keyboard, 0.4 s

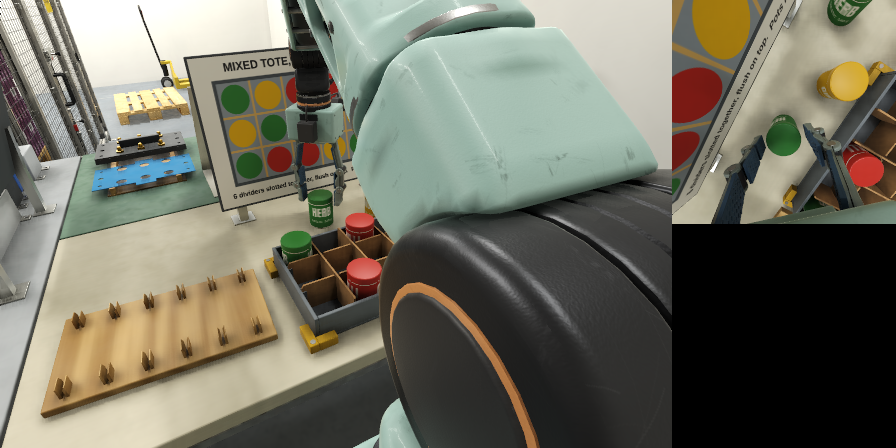R -46 360 700, 0 100 0, 95 0 -33, 68. Base. Camera 436, -2 53 85, 100 4 0

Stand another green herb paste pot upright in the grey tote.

> x23
